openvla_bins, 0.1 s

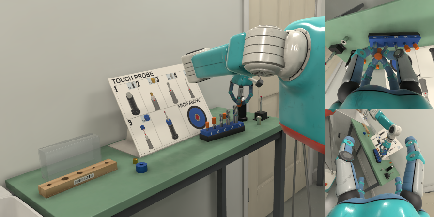R 684 -198 1303, -97 23 0, -3 -12 99, 126, tips 0 -73 123, 72 0 123, 0 72 123, -72 0 123. L 293 -29 1434, -6 90 44, -23 42 -88, 8, tips 0 13 122, 17 0 124, 0 -9 121, -7 0 120. Base. Camera 493, -6 -96 -26

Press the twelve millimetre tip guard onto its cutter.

128 128 128 128 128 128 255 128 128 128 128 128 128 128 128 128 128 128 128 114 129 127 125 127 126 0 128 130 130 131 128 132 128 124 132 124 128 132 128 128 128
